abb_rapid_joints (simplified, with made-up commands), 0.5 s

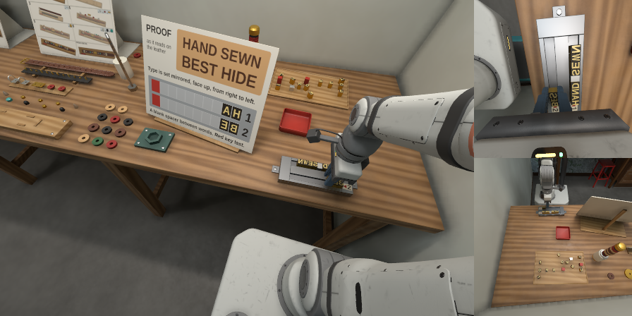R joints -2 -11 143 0 48 -92, 320 8 51, 0 0 -100, 100 6 0, 17. Torso joints 362. Base. Camera -8 170 541, 54 16 -83, 29 -96 0
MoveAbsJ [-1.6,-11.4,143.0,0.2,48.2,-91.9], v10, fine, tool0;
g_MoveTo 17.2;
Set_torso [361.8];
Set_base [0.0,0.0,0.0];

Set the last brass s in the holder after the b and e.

MoveAbsJ [-0.9,-9.6,144.2,0.2,45.3,-92.6], v30, fine, tool0;
g_MoveTo 10.2;
Set_base [-0.1,0.0,0.0];
